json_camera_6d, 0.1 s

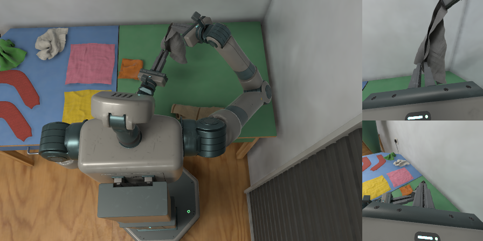R -22 -389 1314, -61 -33 72, 68 -69 25, 2. L -79 -320 1492, 36 -88 32, 90 25 -35, 10. Base. Camera 2357, 1 -34 -94
{"right": {"position": [-0.022, -0.389, 1.314], "rotation": [-0.416, -0.642, -0.643, 0.678, -0.691, 0.250], "gripper": 0.002}, "left": {"position": [-0.079, -0.320, 1.492], "rotation": [-0.228, -0.412, -0.882, 0.903, 0.249, -0.350], "gripper": 0.010}, "base": [0.000, 0.000, 0.000]}

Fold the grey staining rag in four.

{"right": {"position": [-0.022, -0.389, 1.314], "rotation": [-0.416, -0.643, -0.643, 0.679, -0.690, 0.250], "gripper": 0.000}, "left": {"position": [-0.079, -0.320, 1.492], "rotation": [-0.229, -0.412, -0.882, 0.903, 0.249, -0.350], "gripper": 0.007}, "base": [0.000, 0.000, 0.000]}
